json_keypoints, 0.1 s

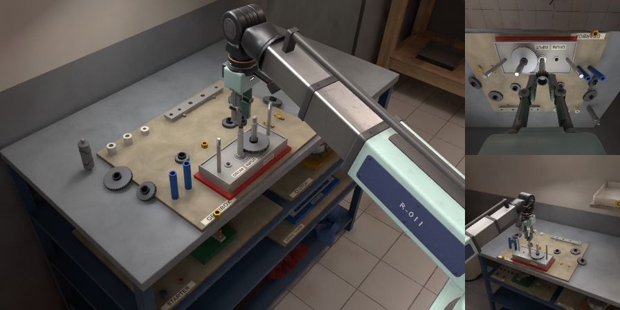R 699 -120 183, 0 0 -100, -6 100 0, 22. Base. Camera 125 540 826, 50 -55 -66, -73 -68 1
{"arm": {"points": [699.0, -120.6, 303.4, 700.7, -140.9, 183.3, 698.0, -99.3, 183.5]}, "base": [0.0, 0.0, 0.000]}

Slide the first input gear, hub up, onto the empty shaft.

{"arm": {"points": [698.7, -121.6, 290.4, 701.8, -136.6, 170.3, 696.2, -105.5, 170.4]}, "base": [-0.2, 0.0, 0.000]}
